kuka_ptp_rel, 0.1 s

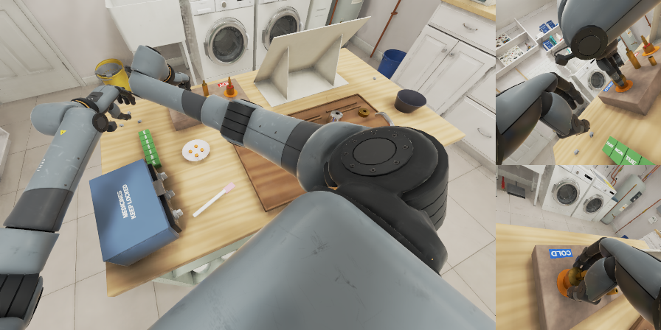R joints 59 18 -33 42 9 -84 84, 760 -260 87, 0 4 -100, 50 -86 -3, 34, tips 15 20 124, 26 71 125, 6 71 124, -13 42 57. L joints 52 16 -41 70 46 -34 -1, 745 -79 148, 33 -33 -88, -62 63 -47, 32, tips 17 -23 124, 26 -71 125, 6 -71 124, -15 -71 121. Torso joints 727. Base. Head -40 57. Camera 104 -45 589, 42 -36 -83, -65 -76 0

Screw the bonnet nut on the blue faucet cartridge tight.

R: PTP_REL {A1 -1.10, A2 0.67, A3 0.14, A4 2.14, A5 -0.18, A6 0.15, A7 -0.93}
R: GRIP(20.9)
R: SET_thumb({thumb_x -1.0, thumb_y -5.0, thumb_z 0.9})
R: SET_index({index_x 0.0, index_y 2.1, index_z 0.5})
R: SET_middle({middle_x 0.0, middle_y 2.2, middle_z 0.5})
L: GRIP(31.7)
